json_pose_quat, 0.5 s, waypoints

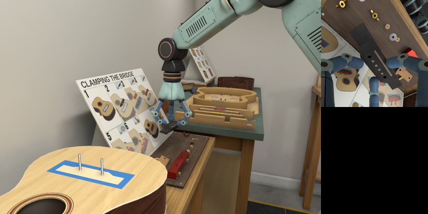R 474 -166 87, 0 0 -100, -30 95 0, 42, tips 0 -30 132, 27 16 133, -22 12 132. Base. Camera 225 628 354, 33 -91 -24, -94 -35 2
{"arm": {"position": [0.474, -0.166, 0.087], "rotation": [0.001, -0.152, 0.988, 0.001], "gripper": 0.042, "thumb": [0.000, -0.030, 0.132], "index": [0.027, 0.016, 0.133], "middle": [-0.022, 0.012, 0.132]}, "base": [0.000, 0.000, 0.000]}

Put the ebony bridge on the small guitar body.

{"arm": {"position": [0.489, -0.060, 0.138], "rotation": [-0.003, 0.104, 0.995, 0.000], "gripper": 0.027, "thumb": [0.000, -0.029, 0.132], "index": [0.024, 0.014, 0.132], "middle": [-0.020, 0.012, 0.131]}}
